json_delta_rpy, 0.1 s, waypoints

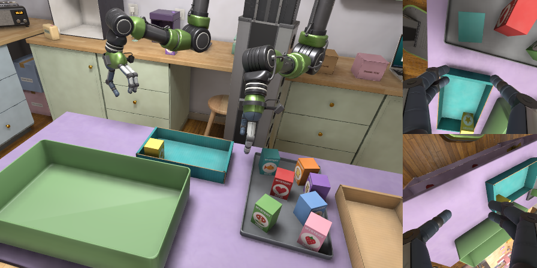R 477 -330 148, 19 42 -89, -4 91 42, 65, tips 0 -42 141, 12 40 142, -12 40 142. L 478 152 122, 0 -1 -100, 93 37 -1, 74, tips 0 46 145, 12 -45 146, -12 -45 147. Base. Camera 1125 312 577, -74 -36 -57, -47 88 6

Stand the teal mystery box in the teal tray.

{"right": {"position": {"x": 0.0, "y": -0.3, "z": -0.1}, "rotation": {"roll": 0.1, "pitch": 0.3, "yaw": -0.3}, "thumb": {"thumb_x": 0.0, "thumb_y": -0.3, "thumb_z": 0.7}, "index": {"index_x": 0.0, "index_y": 0.4, "index_z": 0.0}, "middle": {"middle_x": 0.0, "middle_y": 0.4, "middle_z": 0.0}}, "left": {"position": {"x": -27.4, "y": 60.1, "z": -5.1}, "rotation": {"roll": 0.6, "pitch": -0.3, "yaw": -1.8}, "thumb": {"thumb_x": 0.0, "thumb_y": -0.2, "thumb_z": 0.0}, "index": {"index_x": 0.0, "index_y": 0.0, "index_z": -0.1}, "middle": {"middle_x": 0.0, "middle_y": 0.1, "middle_z": 0.0}}, "base": {"forward": 0.0, "left": -0.3, "turn_left": 0.0}}
